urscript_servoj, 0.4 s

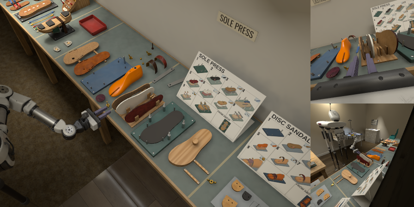R joints -71 87 122 136 26 -68 72, 751 24 922, 99 -2 -12, -2 -100 -1, 23. Torso joints 640. Base. Camera 415 -735 2043, 40 44 -80, 73 -68 -1
servoj([-1.2436, 1.5243, 2.1277, 2.3672, 0.4579, -1.1818, 1.2561])
rq_move(203)
set_torso([0.640])
set_base([0.000, 0.000, 0.0000])

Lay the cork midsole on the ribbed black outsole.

servoj([-1.1855, 1.5176, 2.0852, 2.2664, 0.4173, -1.1335, 1.2457])
